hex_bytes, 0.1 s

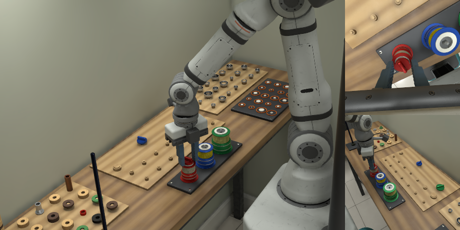R -19 917 1337, 0 100 0, 87 0 49, 33. Camera 994, -3 50 87, 100 7 0

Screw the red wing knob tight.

7F87FE8037F5818521B45
